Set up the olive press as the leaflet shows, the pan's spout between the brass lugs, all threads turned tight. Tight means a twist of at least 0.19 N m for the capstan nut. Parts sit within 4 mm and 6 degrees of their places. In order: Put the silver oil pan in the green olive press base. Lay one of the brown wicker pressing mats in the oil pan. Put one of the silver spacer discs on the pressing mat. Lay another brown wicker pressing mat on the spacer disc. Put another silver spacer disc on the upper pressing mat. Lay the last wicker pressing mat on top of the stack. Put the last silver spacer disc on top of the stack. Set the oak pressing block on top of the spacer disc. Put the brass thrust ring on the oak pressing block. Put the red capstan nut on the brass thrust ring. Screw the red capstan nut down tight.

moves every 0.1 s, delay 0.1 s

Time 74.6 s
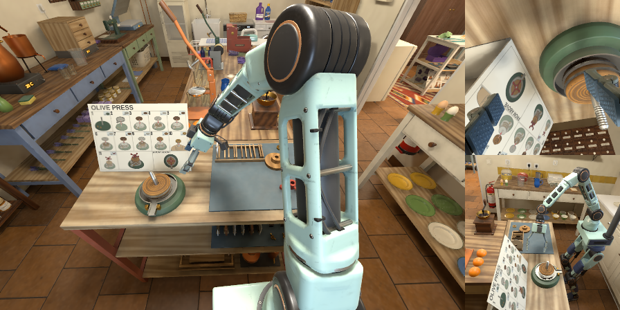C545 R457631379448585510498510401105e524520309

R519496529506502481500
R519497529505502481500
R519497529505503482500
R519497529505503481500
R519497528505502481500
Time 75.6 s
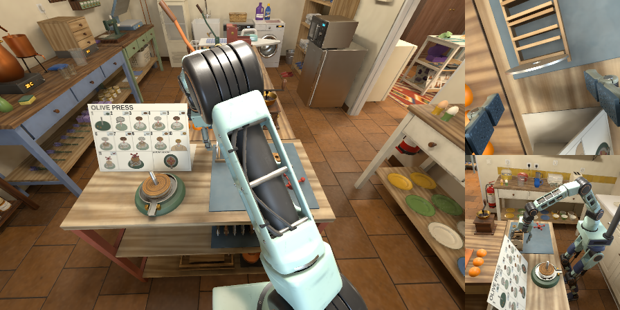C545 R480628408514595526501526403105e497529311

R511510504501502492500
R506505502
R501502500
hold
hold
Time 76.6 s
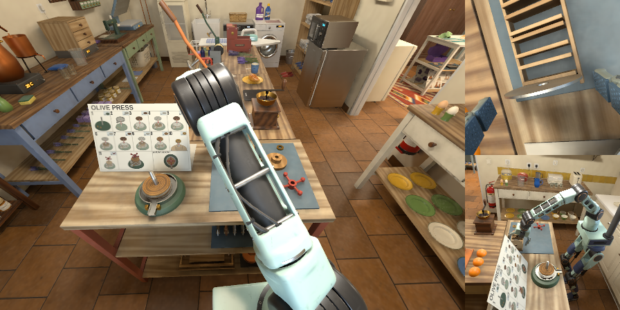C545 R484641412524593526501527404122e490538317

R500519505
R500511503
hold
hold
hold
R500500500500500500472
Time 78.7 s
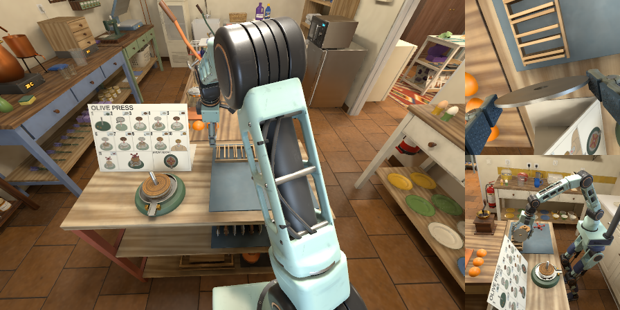C545 R482620404494596527501527404109e509521307

R474499475495498518500
R473501474495498517500
R473502473495498517500
R474502473495498518500
R474502473495498518500
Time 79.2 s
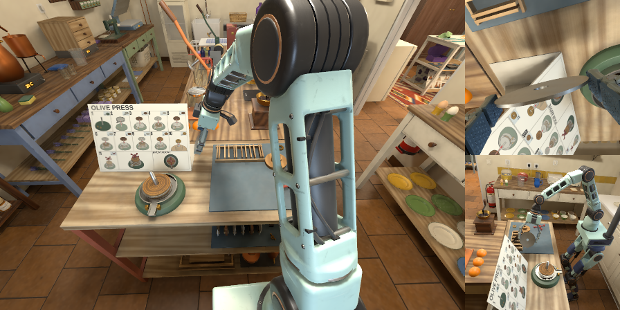C545 R468619390462590520497520402109e519516303

R474502474495498518500
R473502473495497518500
R474502474495497518500
R474501474495498517500
R474501473495498517500
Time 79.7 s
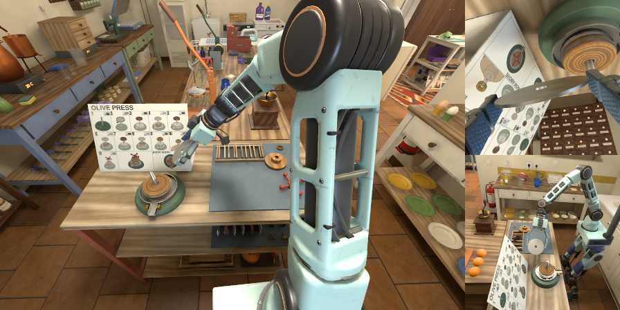C545 R453620376433574510497511401109e529517305

R474502472495498518500
R474502473495498518500
R474502476495497517500
R474504480496497516500
R475507486497497514500
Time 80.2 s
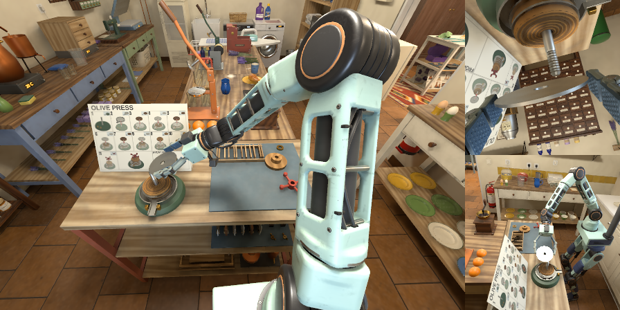C545 R438621362413549503498502400109e537523314

R479508493499498510500
R485507497500499506500
R494503499500499503500
hold
hold
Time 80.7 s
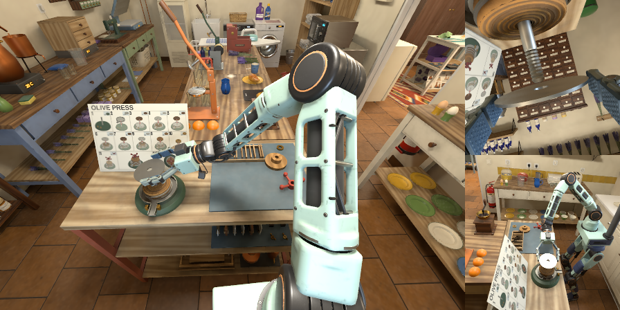C545 R429625358406534499502500400109e539534325

hold
R501502500500500504500
R501503500500500508500
R501505500499501508500
R501506500499501507500
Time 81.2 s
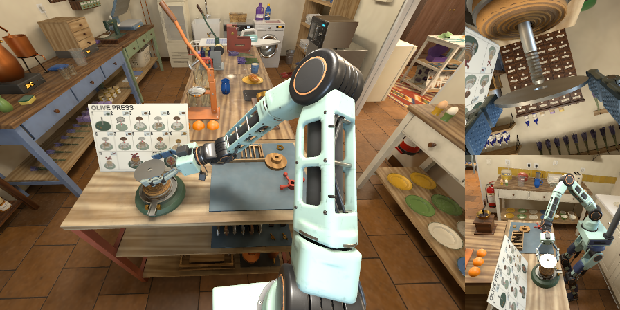C545 R429625359404529498502500400109e541538327

R500508499500500504500
R500511500
R500514499
R500517500
R500524500
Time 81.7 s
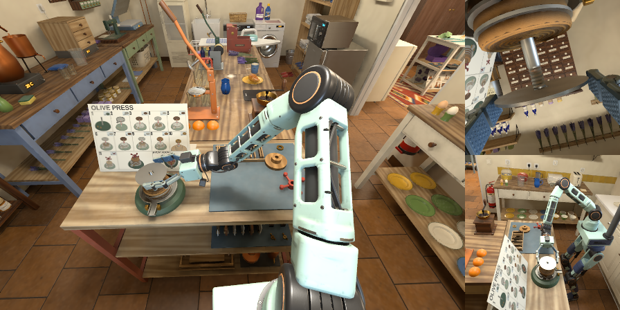C545 R429631358403523499501500400109e543546333

R500530500
R501526499
R501519499
R500510500
hold
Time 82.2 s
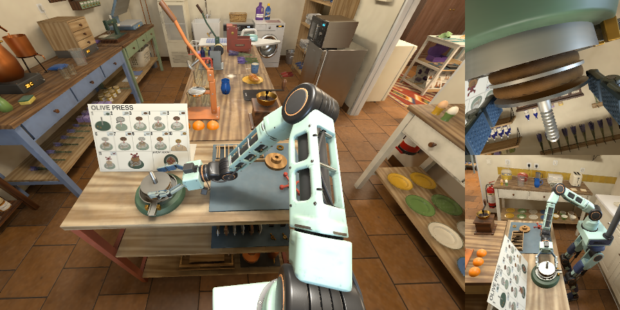C545 R429644358403522499501500400109e543556338

hold
R500500500500500500500
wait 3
R500500500500500500510
R500500500500500500505
hold
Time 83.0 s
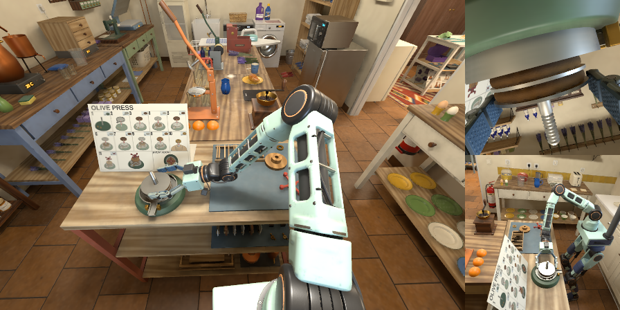C545 R429644359402522499501501400110e543557339

hold
R502497500499500499500
R509489500498499497500
R518482501499499494500
R525480501500500489500
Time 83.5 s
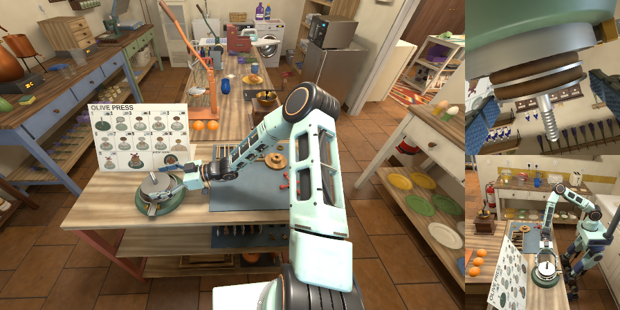C545 R431642358403524498502499400114e544554337

R532482503501500485500
R538487508501499483500
R544493514500499482500
R548498518501499483500
R550500521501499485500
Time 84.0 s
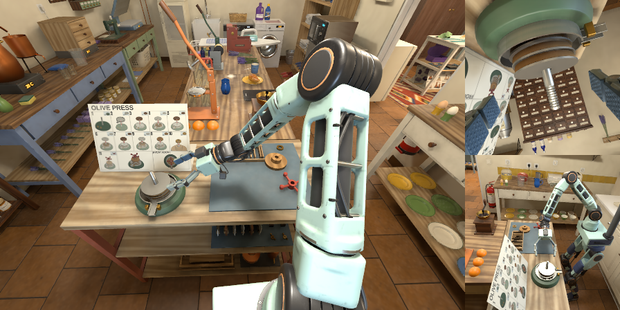C545 R450634361413549498502499400114e541530320

R551502522501499485500
R551502522501498485500
R551502521501498485500
R552502522501499484500
R552502522501499484500
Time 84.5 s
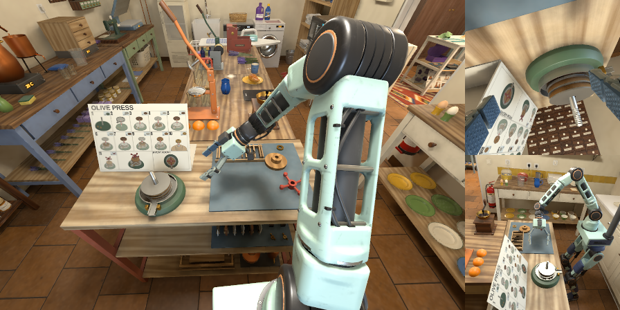C545 R478635372430571497504500400114e539523313

R551502521501499485500
R552502522501499485500
R551502521501499485500
R551502522501499484500
R551502522501499484500
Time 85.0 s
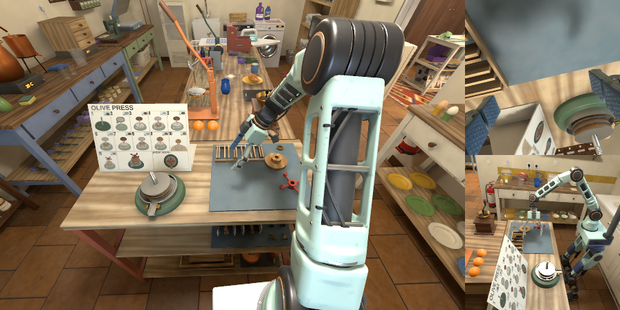C545 R506635383453588498505500400114e537523313

R551502522501499484500
R552502521501499484500
R551502521501499485500
R549502521501499485500
R547502520501499486500
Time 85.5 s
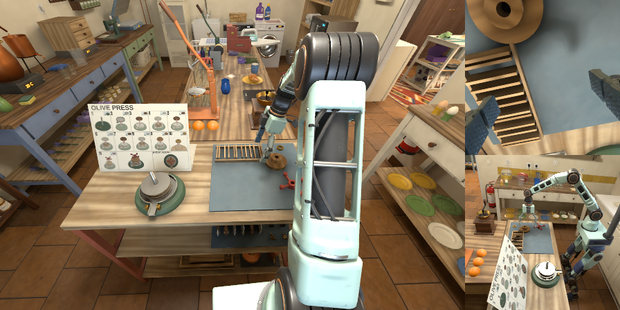C545 R535635394480598498507499400114e536528319

R542501517501499487500
R532501513501500490500
R520501509501500493500
R509501504
hold
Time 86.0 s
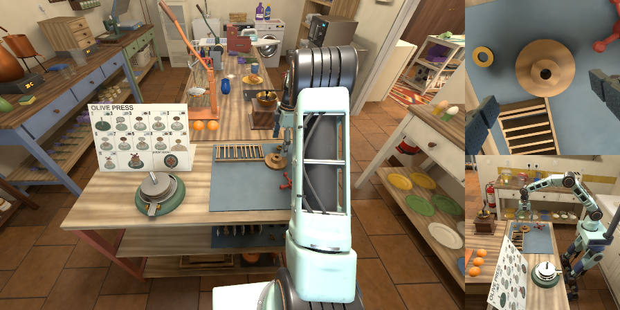C545 R555636402499600498507499400114e536533324

hold
hold
R498511497501500500460
R497523494501500500460
R497529495501500500460
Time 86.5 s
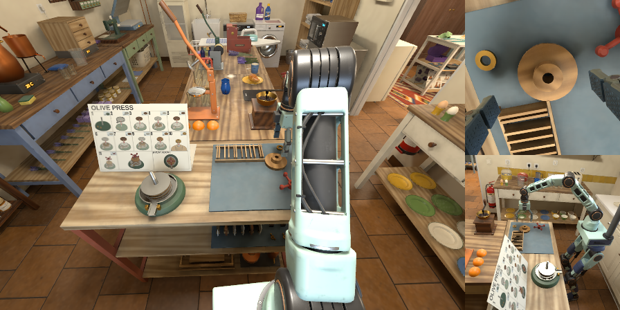C545 R555638402500600499507499400114e536533324

R499529497501500500460
R500525498500500500466
R500520499
R500512500
R500504500
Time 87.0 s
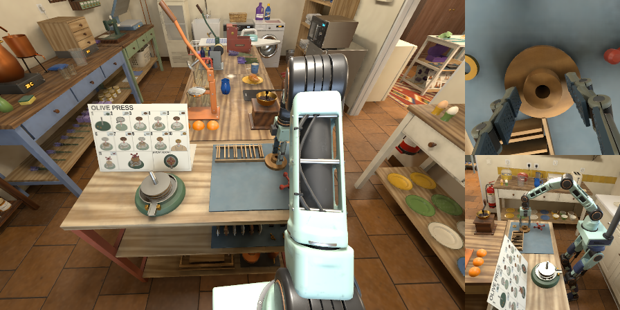C545 R554652400500600500507500400062e535537327

hold
hold
R500500500500500500476
hold
hold
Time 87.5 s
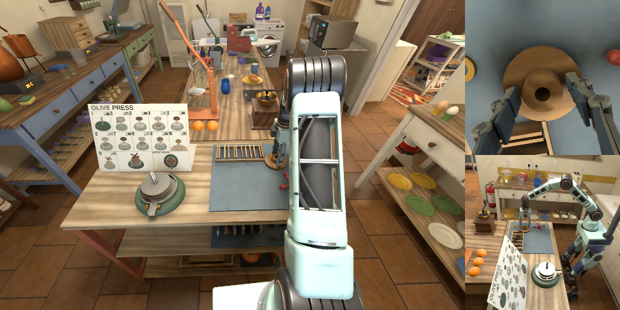C545 R554653400500600500507500400061e536537328

hold
hold
hold
R500498500
R500487500
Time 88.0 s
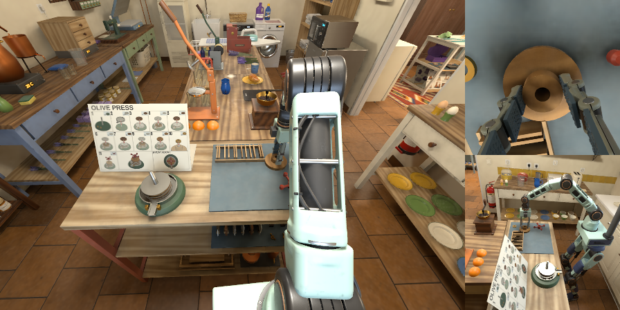C545 R554653400500600500507500400047e536537328

R498474499
R490464496500496500500
R480462491500492500500
R467470484500487500500
R456481479500484500500
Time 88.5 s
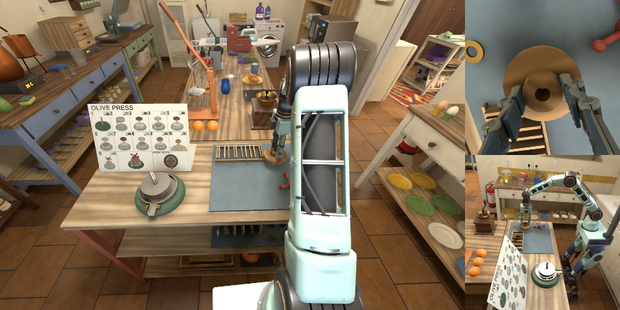C545 R550639398500600501513501401047e533530321

R451487478499482500500
R450488478499481500500e489485480
R451488477499481500500e491486481
R450488476499481500500
R450488477499481500500
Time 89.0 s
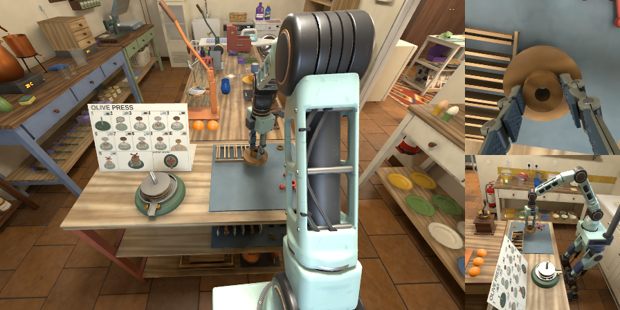C545 R524631387501600501545500411047e526520309

R451488478499482501500
R451488477500482501500
R451488476500481500500
R451488477500481500500
R450489477499481501500
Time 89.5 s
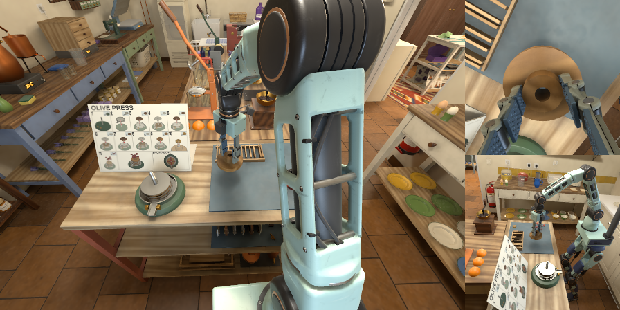C545 R497624375501600501574500433047e519514300

R451489477499482501500
R451488477499482500500
R451488478500481500500
R450489477500481501500
R453490478500483501500
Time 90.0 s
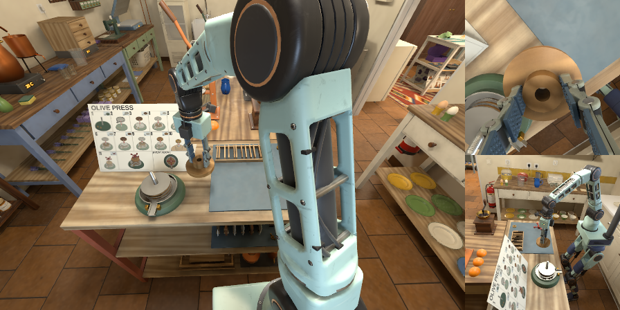C545 R470618363501600500593500463047e513513295

R458490480500484500500
R467492485499487500500
R477494489499491501500
R489497495500496501500
R497499498
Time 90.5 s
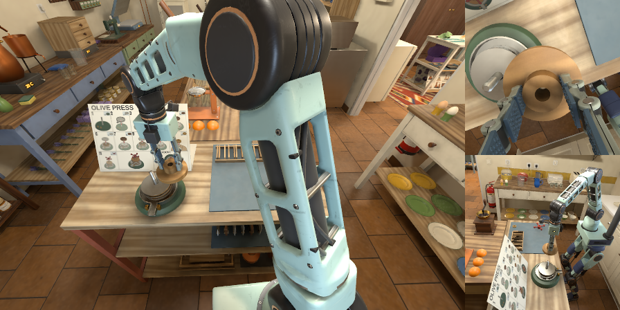C545 R450614354500600500599500489047e507515295

hold
R500500500
R498500500
R488500503
R476501506
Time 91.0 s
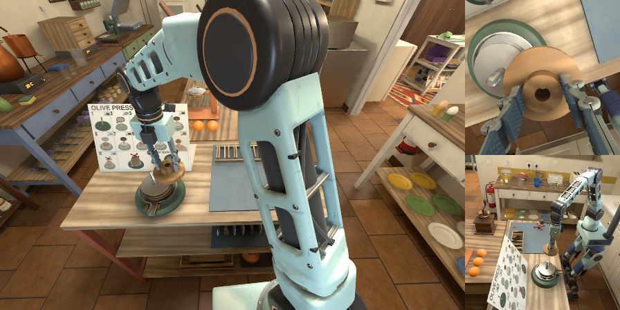C545 R448613354500600500599500489047e506515295

R466503509
R461504510
R466505509
R476506507
R488509503
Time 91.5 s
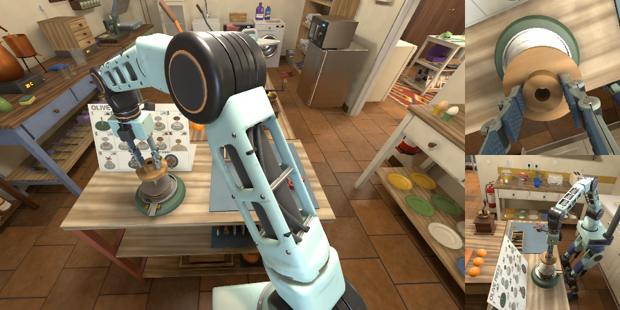C545 R430615358501600500599499489047e496524303

R496513501
R500516500
R500518500
R500524500
R500529499
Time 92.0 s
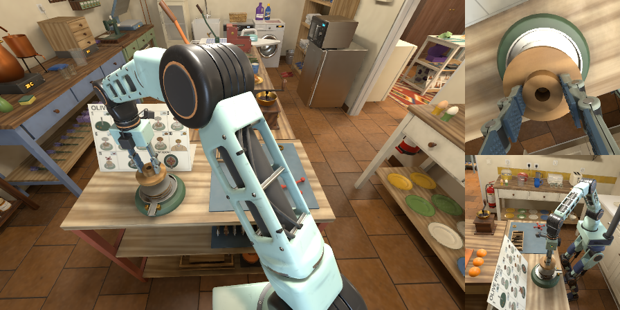C545 R428624359500600500599500489047e492527305

R500527499
R500520500
R500510500
hold
hold
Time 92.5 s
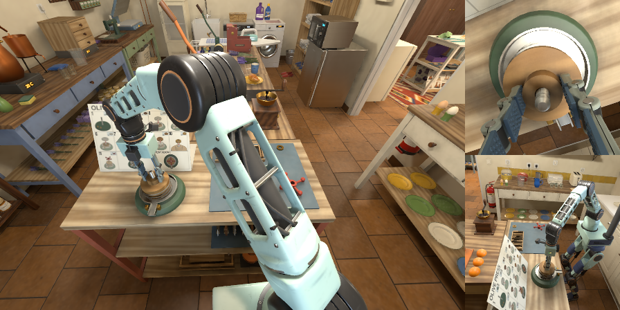C545 R428635359500600500599500489047e490530308

hold
R500500500500500500513
hold
hold
hold
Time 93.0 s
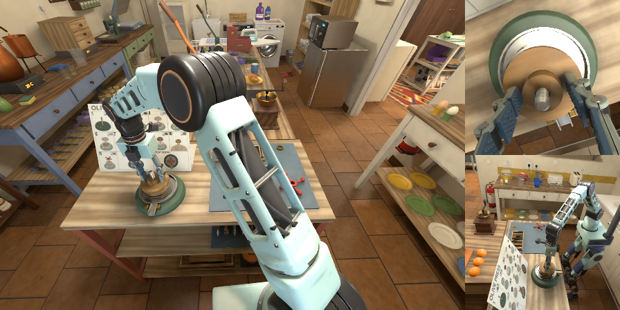C545 R428635359500600500599500489060e490530308

R500493500
R500481500
R505470503
R513465508
R525472514
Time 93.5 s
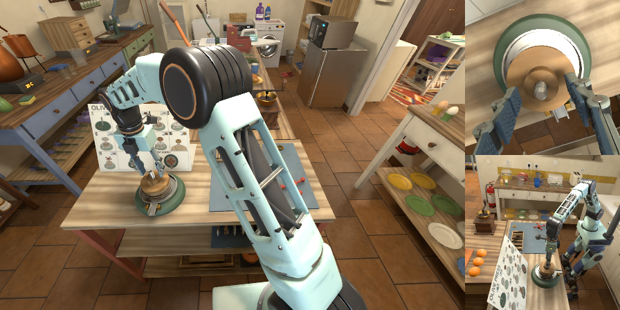C545 R430625360500600501599500489060e492528306

R539490521
R547505525
R550509527
R549508526
R548507525
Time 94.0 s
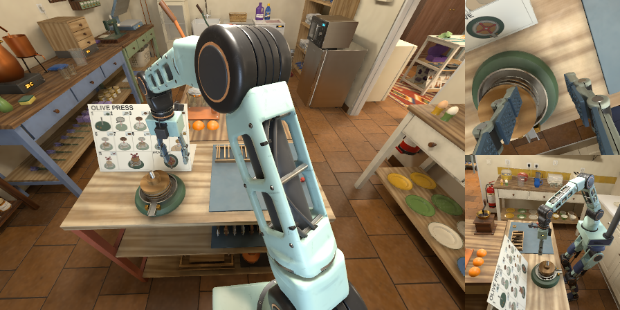C545 R453623371500600500599500489060e503523307

R548508526
R549508526e522502512
R549508526
R550508526
R548508526
